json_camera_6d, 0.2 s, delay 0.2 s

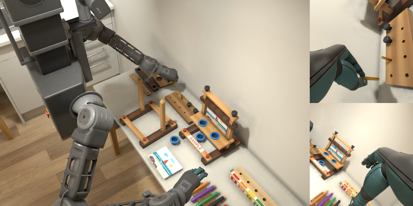R 127 295 1075, 29 37 88, 56 -81 16, 96, tips 15 -12 123, 21 106 124, 4 106 125, -13 107 122. L 116 -136 1803, 35 26 90, -91 -15 40, 0, tips 15 -38 124, 16 -56 125, 7 -43 65, -10 -41 57. Base. Camera 1366, -3 -68 -73
{"right": {"position": [0.127, 0.295, 1.075], "rotation": [-0.780, -0.442, 0.443, 0.556, -0.815, 0.165], "gripper": 0.096, "thumb": [0.015, -0.012, 0.123], "index": [0.021, 0.106, 0.124], "middle": [0.004, 0.106, 0.125], "ring": [-0.013, 0.107, 0.122]}, "left": {"position": [0.116, -0.136, 1.803], "rotation": [-0.237, 0.953, -0.188, -0.906, -0.147, 0.397], "gripper": 0.000, "thumb": [0.015, -0.038, 0.124], "index": [0.016, -0.056, 0.125], "middle": [0.007, -0.043, 0.065], "ring": [-0.010, -0.041, 0.057]}, "base": [0.000, 0.000, 0.000]}

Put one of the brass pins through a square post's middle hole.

{"right": {"position": [0.128, 0.295, 1.075], "rotation": [-0.780, -0.442, 0.443, 0.556, -0.815, 0.165], "gripper": 0.096, "thumb": [0.015, -0.012, 0.123], "index": [0.021, 0.106, 0.124], "middle": [0.004, 0.106, 0.125], "ring": [-0.013, 0.107, 0.122]}, "left": {"position": [0.081, -0.172, 1.797], "rotation": [0.026, 0.962, -0.273, -0.867, 0.158, 0.473], "gripper": 0.000, "thumb": [0.015, -0.045, 0.122], "index": [0.017, -0.050, 0.123], "middle": [0.007, -0.045, 0.064], "ring": [-0.010, -0.041, 0.057]}, "base": [0.000, 0.000, 0.000]}
